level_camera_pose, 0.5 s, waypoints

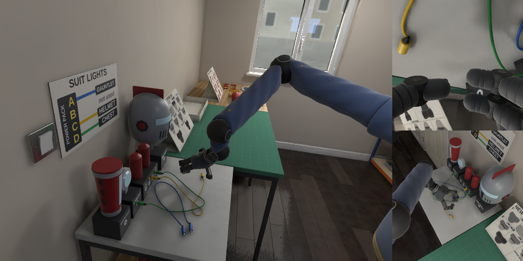R 21 632 963, -39 71 59, -89 -11 -45, 16, tips 0 -20 159, 15 19 160, -15 18 160. Base. Camera 707, 3 41 91, 100 -8 0
R505658491461571559411489455016t500500500i500500500m500500500 B500500500

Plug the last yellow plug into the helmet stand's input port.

R521667498487577562402480505016t500501500
